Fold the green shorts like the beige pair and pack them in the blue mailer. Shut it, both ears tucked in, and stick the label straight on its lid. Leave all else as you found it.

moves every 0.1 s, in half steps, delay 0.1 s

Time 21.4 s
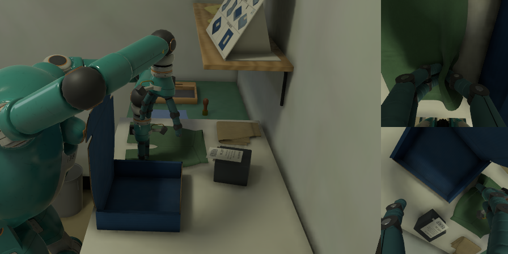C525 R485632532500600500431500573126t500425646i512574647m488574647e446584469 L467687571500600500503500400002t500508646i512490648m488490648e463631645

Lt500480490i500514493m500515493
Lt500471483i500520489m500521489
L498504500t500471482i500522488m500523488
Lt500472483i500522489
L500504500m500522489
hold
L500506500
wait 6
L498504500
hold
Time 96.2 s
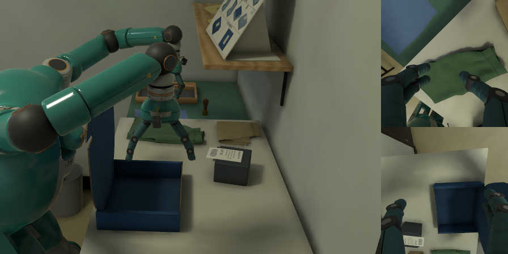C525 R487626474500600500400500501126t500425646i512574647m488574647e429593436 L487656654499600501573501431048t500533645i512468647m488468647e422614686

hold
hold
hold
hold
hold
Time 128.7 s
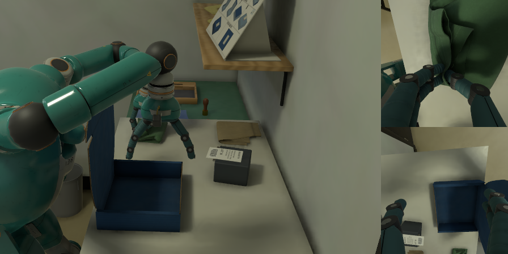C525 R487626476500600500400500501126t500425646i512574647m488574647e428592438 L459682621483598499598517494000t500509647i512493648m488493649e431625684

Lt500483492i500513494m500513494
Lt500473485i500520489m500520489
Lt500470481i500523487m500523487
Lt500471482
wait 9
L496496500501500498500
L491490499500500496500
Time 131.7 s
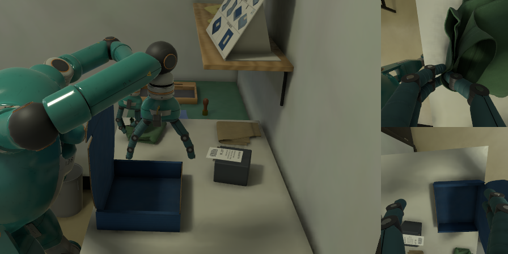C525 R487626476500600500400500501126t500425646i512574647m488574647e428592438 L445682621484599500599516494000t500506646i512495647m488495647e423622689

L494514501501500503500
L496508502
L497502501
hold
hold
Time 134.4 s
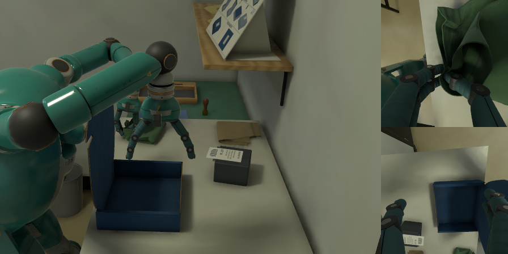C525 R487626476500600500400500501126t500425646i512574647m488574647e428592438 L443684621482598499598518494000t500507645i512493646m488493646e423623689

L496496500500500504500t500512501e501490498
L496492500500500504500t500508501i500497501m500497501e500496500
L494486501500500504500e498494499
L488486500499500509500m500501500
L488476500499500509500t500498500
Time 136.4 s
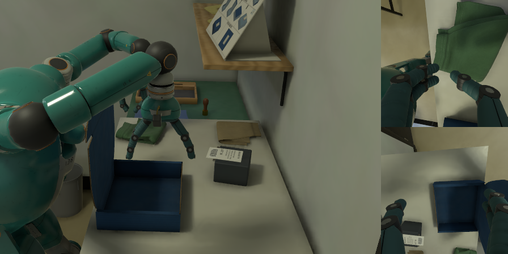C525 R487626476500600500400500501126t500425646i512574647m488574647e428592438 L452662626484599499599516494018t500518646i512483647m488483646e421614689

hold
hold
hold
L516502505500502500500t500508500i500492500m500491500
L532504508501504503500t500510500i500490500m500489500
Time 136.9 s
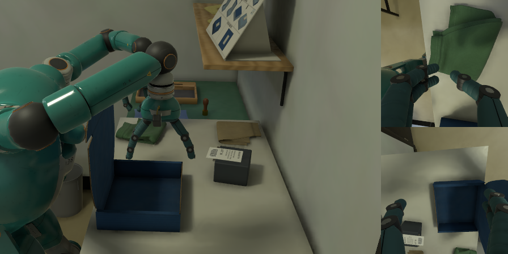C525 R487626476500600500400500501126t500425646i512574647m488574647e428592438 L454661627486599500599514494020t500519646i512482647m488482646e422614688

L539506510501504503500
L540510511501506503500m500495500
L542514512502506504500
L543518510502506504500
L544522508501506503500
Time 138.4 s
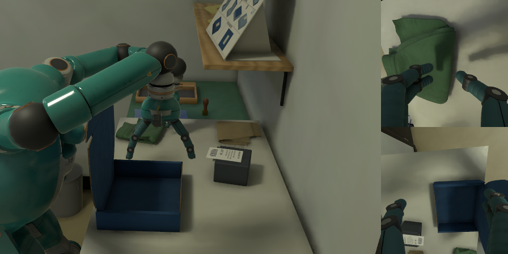C525 R487626476500600500400500501126t500425646i512574647m488574647e428592438 L478678632477597504596524483038t500528646i512473647m488473647e437626680

hold
hold
L500504500
L497510501
L497512501
L497510501
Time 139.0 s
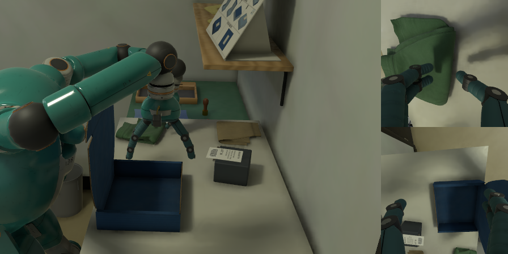C525 R487626476500600500400500501126t500425646i512574647m488574647e428592438 L478680632477597504596524483038t500528646i512473647m488473647e437627680

L498510499
L500512500
L500512500
L500510500
L500510500
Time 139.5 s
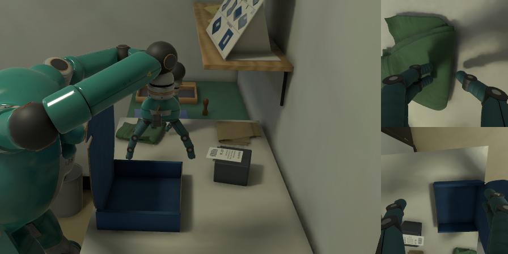C525 R487626476500600500400500501126t500425646i512574647m488574647e428592438 L478683632477597504596524483038t500528646i512473647m488473647e437628680

L500512500
L500512500
L500512500
L500512500
L500512500
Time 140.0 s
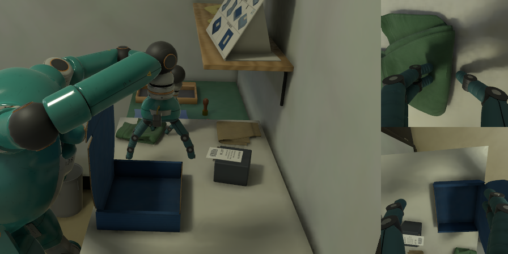C525 R487626476500600500400500501126t500425646i512574647m488574647e428592438 L478686632477597504596523483038t500528645i512473647m488473647e437629680

L498512499
L497500501
L497498501t500502501
Lt500502501
hold
hold
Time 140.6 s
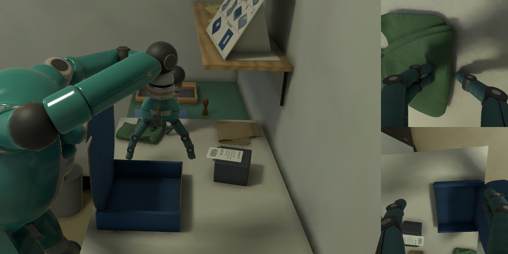C525 R487626476500600500400500501126t500425646i512574647m488574647e428592438 L478686632477597504596523483038t500528645i512473647m488473647e436629680

Lt500502500
Lt500495500i500505500m500505500
hold
Lt500495500i500505500m500505500
Lt500495500i500506500m500505500
Lt500495500i500506500m500505500
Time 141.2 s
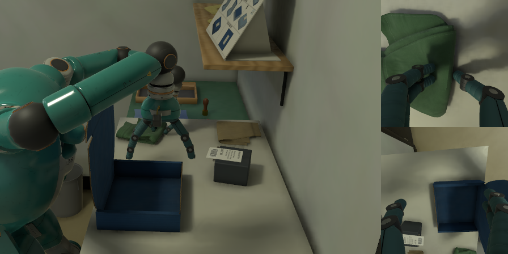C525 R487626476500600500400500501126t500425646i512574647m488574647e428592438 L478686632477597504596524483028t500522646i512478647m488478647e436629680

Lt500495500i500506500m500505500
L500502500t500495500i500506500m500505500
L500504500t500495500i500506500m500506500
L499504502t500495500i500506500m500506500
L499504502t500494499i500507499m500506499
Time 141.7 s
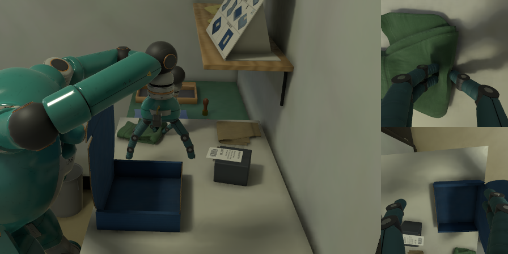C525 R487626476500600500400500501126t500425646i512574647m488574647e428592438 L477686633477597504596524483015t500516646i512484648m488483647e436629680

L500506500t500494499i500508499m500507499
L500504500t500494499i500508499m500507499
Lt500499500i500503499
Lm500507499
Lm500507499
Lm500507499
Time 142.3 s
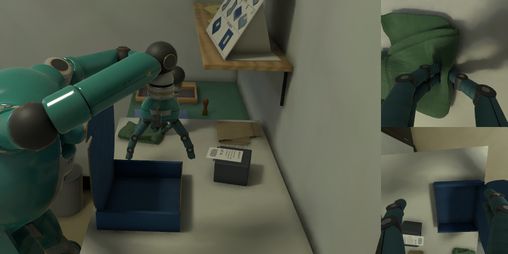C525 R487626476500600500400500501126t500425646i512574647m488574647e428592438 L477686633477597504596524483011t500515646i512487647m488488648e436629680

Lt500489496i500509497m500508497
Lt500479490i500516493m500516492
Lt500472484i500522489m500522488
L500502500i500520490
Lt500476486
L500504500m500519491
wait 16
L498492499501500498500
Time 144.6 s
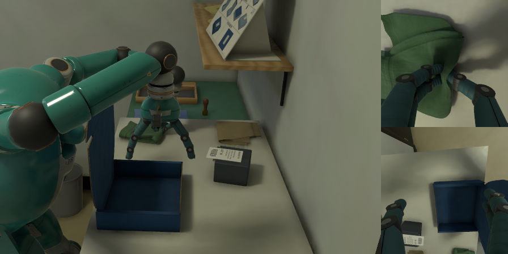C525 R487626476500600500400500501126t500425646i512574647m488574647e428592438 L477686633477597504596524483003t500510644i512491646m488491646e436629680

L496480500500500496500
L496474500499498494500
L496472500499498494500
L496472500
L496472500500498496500
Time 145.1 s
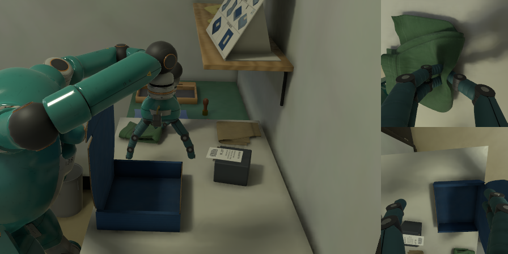C525 R487626476500600500400500501126t500425646i512574647m488574647e428592438 L476680632481598503597520483002t500510644i512491646m488492646e434626682

L496470500499498494500
L494468499499498494500
L494468499499498494500
L494468499499498494500
L493466496499498494500
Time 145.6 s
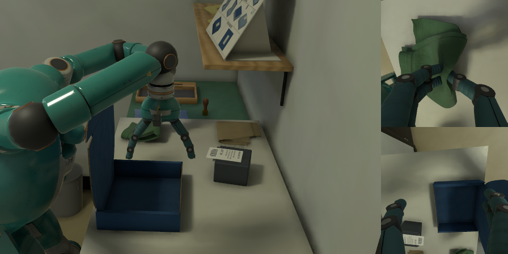C525 R487626476500600500400500501126t500425646i512574647m488574647e428592438 L475673632485599503598515485002t500510644i512491646m488492646e432623683

L491462495500498496500
L490460496500496496500
L490460494499496494500
L489458491499496494500
L489458491499496494500
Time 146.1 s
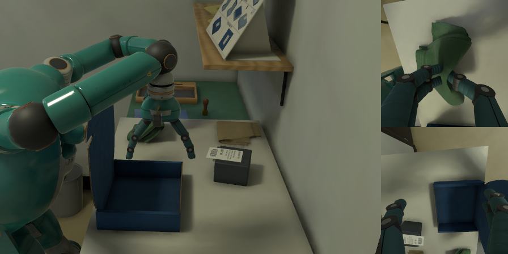C525 R487626476500600500400500501126t500425646i512574647m488574647e428592438 L473661630491600502599509488002t500510644i512491646m488492646e430617684

L487458490499496494500
L488460488
L490462486499496497500
L492464486498496496500
L492468486499496497500e498474496
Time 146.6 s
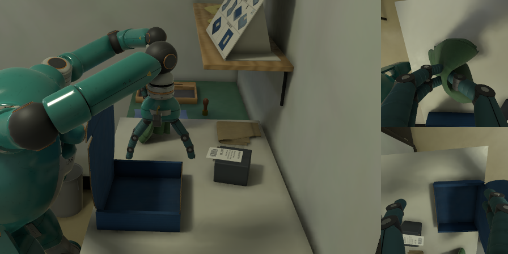C525 R487626476500600500400500501126t500425646i512574647m488574647e428592438 L470650627495600501600505492002t500510644i512491646m488492646e430613683

L493470484501496498500e500468493
L494472480499498497500e507478488
L496474476499498497500e512488488
L497476475e517488484
L496478472501498498500e511478486
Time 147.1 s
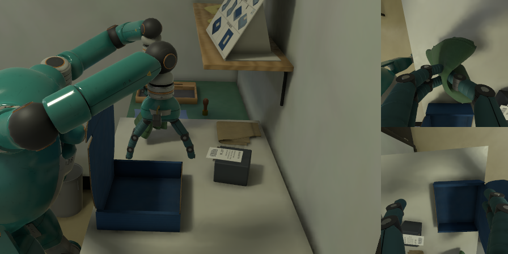C525 R487626476500600500400500501126t500425646i512574647m488574647e428592438 L468642622498600500600502494002t500510644i512491646m488492646e432607680

L497478470499496497500e508476486
L497480470e514480481
L497482470500498500500i500519491
L497484470
L499486471498498499500e512480481
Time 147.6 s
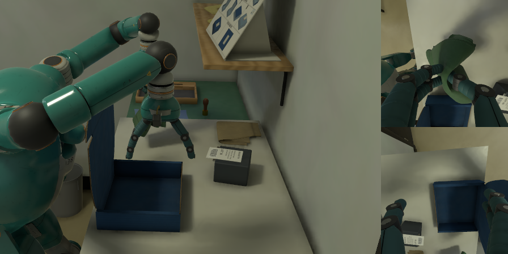C525 R487626476500600500400500501126t500425646i512574647m488574647e428592438 L467637614499600500600501496002t500510644i512491646m488492646e436602675

L500486469499496497500e507472481
L497486470
L497488470
L500494469
L502492473500498500500
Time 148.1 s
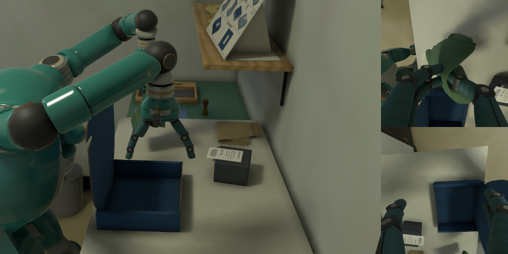C525 R487626476500600500400500501126t500425646i512574647m488574647e428592438 L467634605500600500600500498002t500510644i512491646m488492646e440597669

L501494484
hold
hold
hold
hold
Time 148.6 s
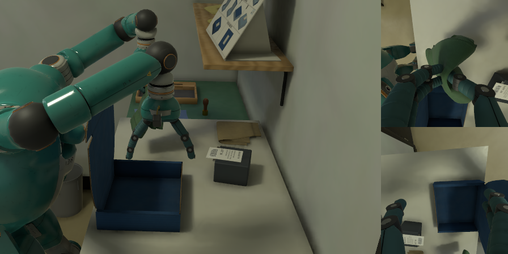C525 R487626476500600500400500501126t500425646i512574647m488574647e428592438 L467633602500600500600500499002t500510644i512491646m488492646e441597668

hold
hold
hold
hold
hold
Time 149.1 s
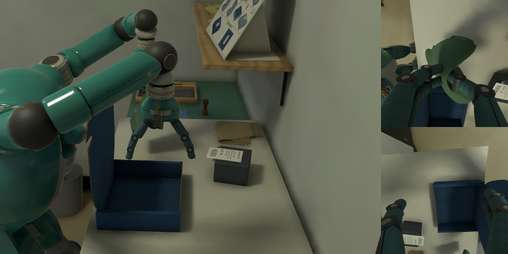C525 R487626476500600500400500501126t500425646i512574647m488574647e428592438 L467633602500600500600500499002t500510644i512491646m488492646e441597668

hold
hold
hold
hold
hold
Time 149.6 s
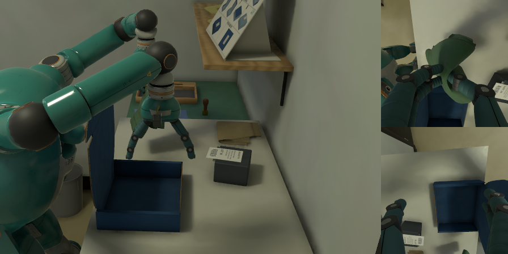C525 R487626476500600500400500501126t500425646i512574647m488574647e428592438 L467633602500600500600500499002t500510644i512491646m488492646e441597668

hold
hold
hold
hold
hold
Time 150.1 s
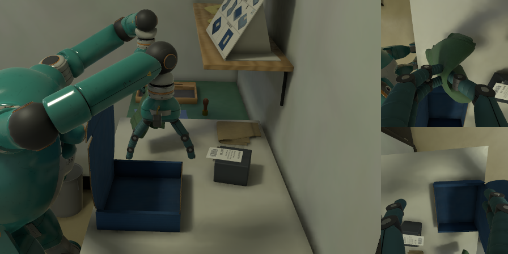C525 R487626476500600500400500501126t500425646i512574647m488574647e428592438 L467633602500600500600500499002t500510644i512491646m488492646e441597668

hold
hold
hold
hold
hold
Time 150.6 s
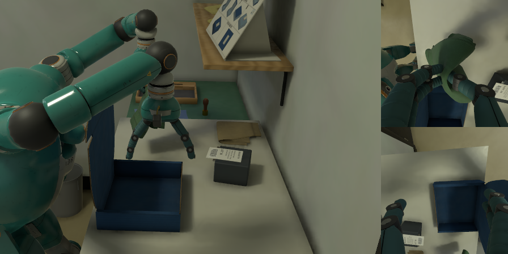C525 R487626476500600500400500501126t500425646i512574647m488574647e428592438 L467633602500600500600500499002t500510644i512491646m488492646e441597668

B500500498
B499500488
B497499474
B495498459
B494498447
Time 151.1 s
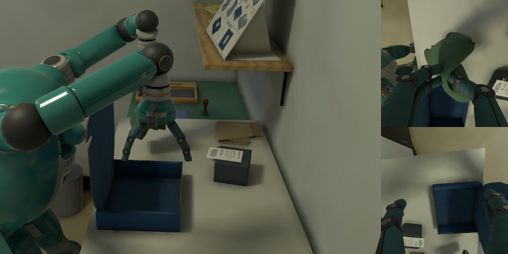C525 R484626472500600500400500504126t500425646i512574647m488574647e423592436 L469633599500600500600500495002t500510644i512491646m488492646e445597665

L499498497 B493497437
B492497432
B492498431
B493498434
B493498439
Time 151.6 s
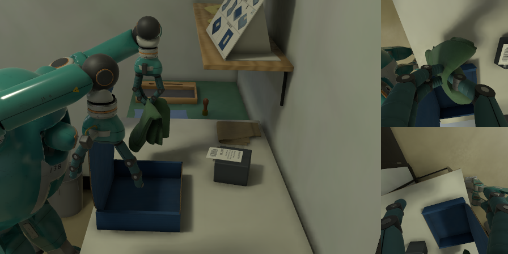C525 R453626444500600500405500530126t500425646i512574647m488574647e381592425 L471633570500600500595500469002t500510644i512491646m488492646e468597638

B494498448
B496498460
B497499476
B499500490
hold
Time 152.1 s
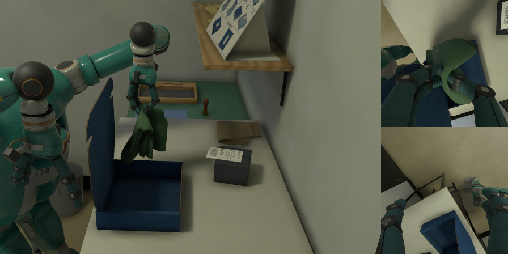C525 R431626432500600500411500545126t500425646i512574647m488574647e361592424 L469633554500600501589500455002t500510644i512491646m488492646e475597624

hold
hold
hold
hold
hold
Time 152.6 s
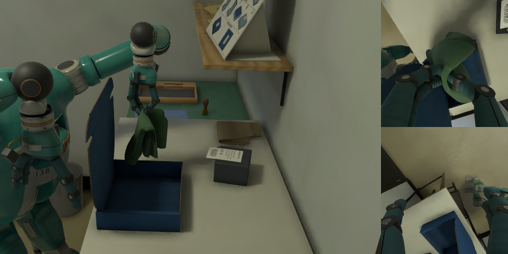C525 R432626432500600500411500545126t500425646i512574647m488574647e362592424 L470633554500600500589500455002t500510644i512491646m488492646e475597625

hold
hold
hold
L499500486500496502500
L499500472502490504500
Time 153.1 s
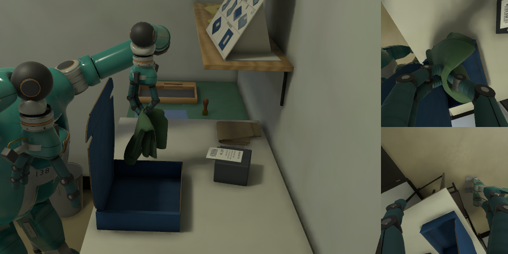C525 R432626433500600500411500545126t500425646i512574647m488574647e362592424 L470633554500600500590500455002t500510644i512491646m488492646e475597623

L498502462501488506500
L498502460501486506500
L498502458501486506500
L496502455499484506500
L497502449499482508500
